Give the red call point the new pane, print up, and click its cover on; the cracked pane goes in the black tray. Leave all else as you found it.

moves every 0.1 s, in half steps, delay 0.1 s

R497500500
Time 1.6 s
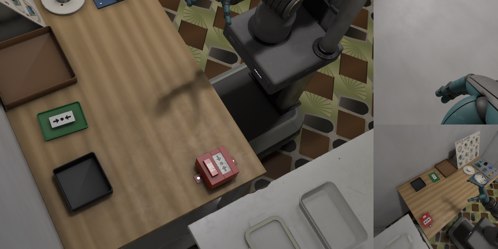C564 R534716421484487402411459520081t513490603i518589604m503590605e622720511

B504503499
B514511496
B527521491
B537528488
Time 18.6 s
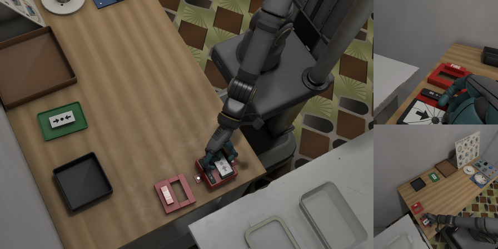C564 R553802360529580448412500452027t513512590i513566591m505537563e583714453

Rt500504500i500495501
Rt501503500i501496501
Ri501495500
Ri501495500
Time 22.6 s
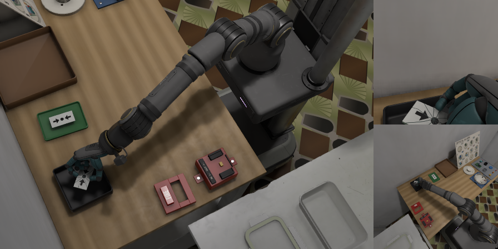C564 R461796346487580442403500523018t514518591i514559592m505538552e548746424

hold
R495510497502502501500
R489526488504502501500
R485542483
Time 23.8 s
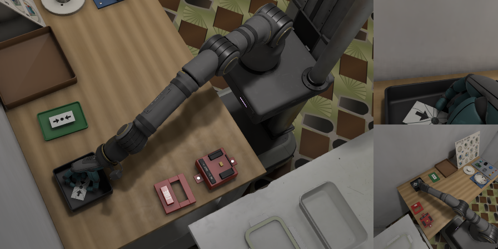C564 R458810343486582445403499524018t513518591i514559592m505538552e545757419

Rt500498500i500502500
Rt500497500i500503500
Rt499496500i499504500
Rt499496500
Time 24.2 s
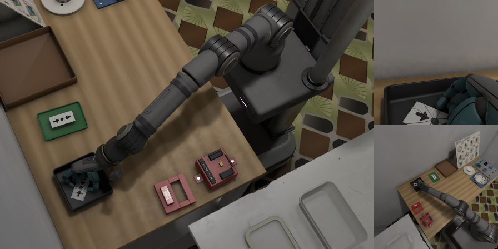C564 R458810343485582445403499524022t513515591i514562592m505538552e545758419

hold
hold
hold
R500470500t499496500i500504499m500499502
R499440504500502500500m500499505
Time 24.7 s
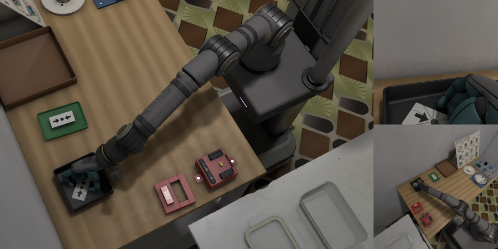C564 R458810343486582445403499524026t513512591i513564592m505538552e545757419

R495408518499510502500t500498500
R493398536497522501500t501501500i500501500m500500505e512452518
R488408557497534501500t501502500m500500505
R486424572496542502500i500499500m500500505
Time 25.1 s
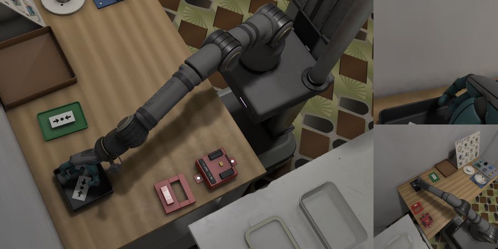C564 R458798345483582445404498528030t512510591i513568591m505537558e546752421

R482448584496548502500
R480464592498550503500
R478482598496550502500
R477494600496550502500
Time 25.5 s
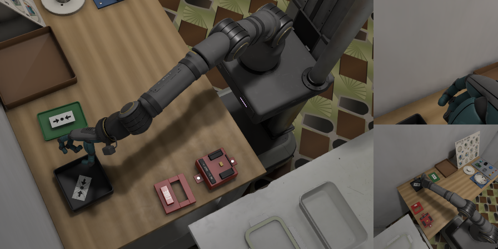C564 R455788358468580450414498552029t513511591i513567591m505537562e550744423

R478506598496550502500
R477518595498552503500
R480534592498552503500
R480548585498550503500
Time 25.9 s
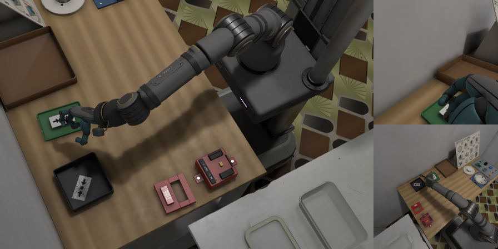C564 R450788374454579459433499574028t513511591i513567591m505537562e552741424

R483552575496546502500
R484548564497540501500
R490532544499526502500
R494518523500514500500
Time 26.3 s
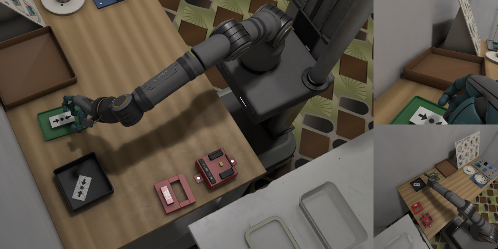C564 R447796388443577472455500589028t513511591i513567591m505537562e550745422

hold
hold
hold
R485508504
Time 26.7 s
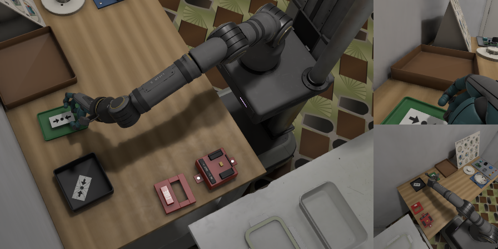C564 R446798390441577475461500592028t513511591i513567591m505537562e549747422

R473520508
R465532510
R467536509
R477534506
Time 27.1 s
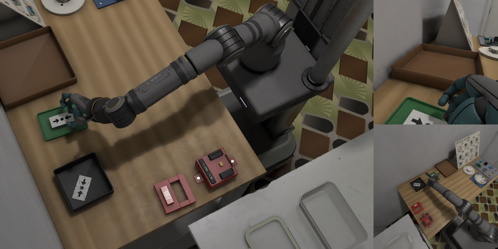C564 R443801391441577476461500592028t513511591i513567591m505537562e547751422

R488530504
R493524503
R498518503
hold
